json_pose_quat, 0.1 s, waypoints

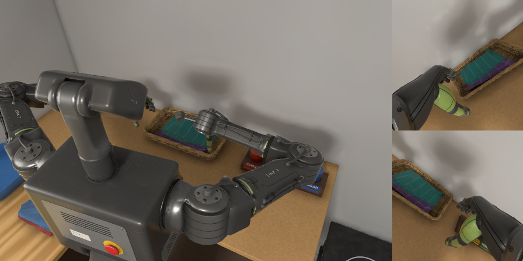R 493 -86 186, 10 4 -99, 99 -7 10, 83, tips 15 -2 124, 21 96 125, 4 96 125, -13 96 122, -28 96 106. L 532 225 185, 8 -7 -99, -97 21 -9, 86, tips 15 3 125, 21 -97 126, 4 -97 126, -13 -97 122, -28 -97 106. Base. Camera -302 -354 971, 69 29 -66, 35 -93 -5
{"right": {"position": [0.493, -0.086, 0.186], "rotation": [0.020, 0.728, 0.683, 0.053], "gripper": 0.083, "thumb": [0.015, -0.002, 0.124], "index": [0.021, 0.096, 0.125], "middle": [0.004, 0.096, 0.125], "ring": [-0.013, 0.096, 0.122], "little": [-0.028, 0.096, 0.106]}, "left": {"position": [0.532, 0.225, 0.185], "rotation": [0.010, -0.628, 0.777, -0.051], "gripper": 0.086, "thumb": [0.015, 0.003, 0.125], "index": [0.021, -0.097, 0.126], "middle": [0.004, -0.097, 0.126], "ring": [-0.013, -0.097, 0.122], "little": [-0.028, -0.097, 0.106]}, "base": [0.000, 0.000, 0.000]}

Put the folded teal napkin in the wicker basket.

{"right": {"position": [0.460, -0.112, 0.190], "rotation": [0.028, 0.728, 0.684, 0.052], "gripper": 0.094, "thumb": [0.016, -0.008, 0.124], "index": [0.021, 0.102, 0.125], "middle": [0.004, 0.103, 0.125], "ring": [-0.013, 0.103, 0.122], "little": [-0.028, 0.102, 0.103]}, "left": {"position": [0.501, 0.231, 0.189], "rotation": [0.011, -0.631, 0.774, -0.051], "gripper": 0.096, "thumb": [0.015, 0.009, 0.124], "index": [0.021, -0.104, 0.125], "middle": [0.004, -0.103, 0.126], "ring": [-0.012, -0.104, 0.122], "little": [-0.028, -0.102, 0.103]}, "base": [0.000, -0.001, 0.000]}
